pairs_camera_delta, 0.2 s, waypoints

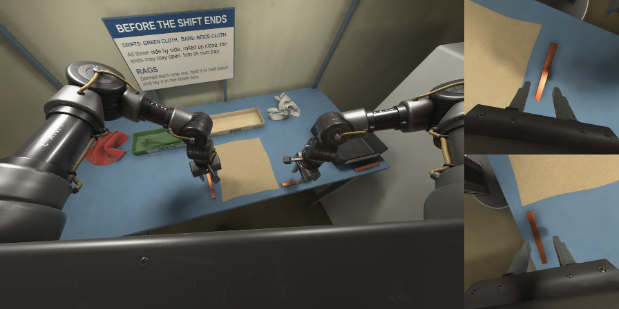R 284 96 674, 0 54 84, -17 -83 53, 45. L -101 95 674, 0 54 84, -94 28 -18, 45. Base. Head -3 57. Camera 672, 0 -54 -84

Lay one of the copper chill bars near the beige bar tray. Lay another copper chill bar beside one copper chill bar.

R: position x=+12 y=+11 z=+0 rotation rx=-0.1 ry=-0.4 rz=-0.8 | L: position x=+2 y=+16 z=-4 rotation rx=+0.0 ry=+1.3 rz=+2.1 | base forward=+0 left=+0 turn_left=+0.0
